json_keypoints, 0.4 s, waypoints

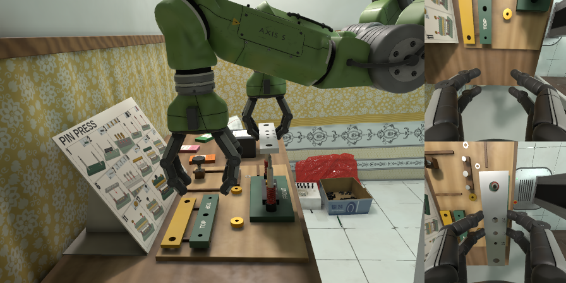R 373 -16 187, 1 1 -100, -100 -1 -1, 34, tips 18 -25 146, 18 25 146, -18 25 146, -18 -25 146. L 485 276 196, 0 0 -100, -100 0 0, 52, tips 18 34 147, 18 -34 147, -18 -34 146, -18 34 147. Base. Camera 393 753 420, 14 -94 -31, -99 -12 -9
{"right": {"points": [371.9, -16.7, 306.6, 399.5, -15.6, 186.8, 345.7, -15.9, 186.5], "thumb": [18.4, -24.8, 146.1], "index": [18.4, 24.9, 145.9], "middle": [-18.4, 24.8, 145.8], "ring": [-18.4, -24.9, 145.8]}, "left": {"points": [484.4, 276.4, 315.6, 448.6, 276.4, 195.5, 520.7, 276.5, 195.6], "thumb": [18.4, 34.2, 146.7], "index": [18.4, -33.9, 146.8], "middle": [-18.4, -33.8, 146.2], "ring": [-18.4, 34.1, 146.6]}, "base": [0.0, 0.0, 0.000]}

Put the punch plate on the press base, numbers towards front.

{"right": {"points": [370.3, -17.2, 273.2, 390.9, -15.1, 153.5, 352.1, -15.2, 153.0], "thumb": [18.3, -4.0, 138.2], "index": [18.4, -4.9, 134.0], "middle": [-18.4, -3.2, 133.9], "ring": [-18.4, 3.9, 133.9]}, "left": {"points": [484.2, 275.5, 315.7, 448.0, 275.5, 195.7, 521.0, 275.6, 195.8], "thumb": [18.4, 35.0, 146.7], "index": [18.4, -34.2, 146.8], "middle": [-18.4, -34.1, 146.3]}, "base": [0.1, 0.0, 0.000]}
